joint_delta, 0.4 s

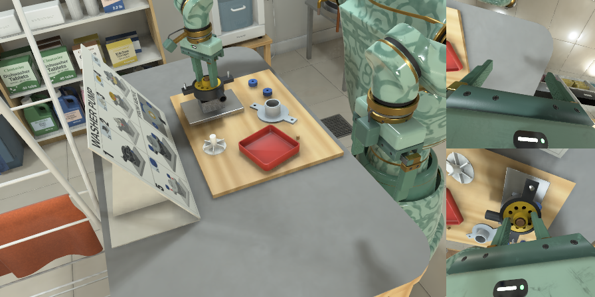R joints 123 30 -105 89 -105 103 -7, 555 -152 112, -1 0 -100, 50 -86 0, 43. L joints 154 77 -120 122 155 -127 89, 392 365 169, 0 0 -100, 0 100 0, 110. Torso joints 229. Base. Camera 736 750 658, -16 -74 -66, -94 31 -11

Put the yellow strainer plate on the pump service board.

R500498500497500500499460 B500500500
